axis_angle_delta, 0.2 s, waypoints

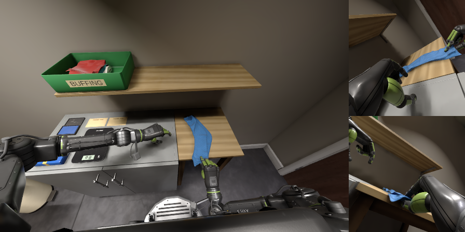R 332 -173 807, 91 7 -40, 40 -9 91, 0, tips 15 39 125, 16 54 126, 6 45 63, -10 42 56, -22 42 51. L 442 18 870, 19 -45 -87, -32 81 -49, 32, tips 15 -14 124, 15 -79 126, 6 -43 74, -10 -40 66, -21 -39 59. Base. Camera 100 -6 1433, 67 -5 -74, -8 -100 0

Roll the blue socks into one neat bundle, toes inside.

right position: 0.0 0.0 0.0; rotation: -0.10 0.90 -0.42 0.2; thumb: 0.1 1.6 -0.5; index: 0.2 -1.5 -0.5; middle: 0.0 -0.1 0.0; ring: -0.1 0.1 -0.1; little: 0.1 -0.1 0.0
left position: 0.0 0.0 0.1; rotation: 0.54 -0.71 0.45 0.1; gripper: 3.2; thumb: 0.0 0.0 0.0; index: 0.0 0.0 0.0; middle: -0.1 0.0 0.0; ring: 0.0 0.0 0.0; little: 0.0 0.0 0.0
base: 0.0 0.0 0.0
